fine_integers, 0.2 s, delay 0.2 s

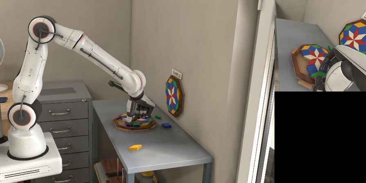R 550 -3 37, -12 16 -98, 80 60 0, 8, tips 24 45 154, 26 85 157, 9 64 89, -15 61 80, -31 59 73. Base. Camera -21 -1311 618, 39 87 -28, 92 -40 3
54971,-309,3652,-13222,-26505,-1331,842,2437,4470,15429,2559,8458,15705,928,6425,8920,-1461,6078,7983,-3111,5931,7258,0,0,0

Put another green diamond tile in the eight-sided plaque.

54918,-263,3284,-13007,-26384,-1482,0,2478,5018,15224,2638,7947,15496,930,6433,8918,-1495,6128,7947,-3024,5889,7256,-3,-10,1
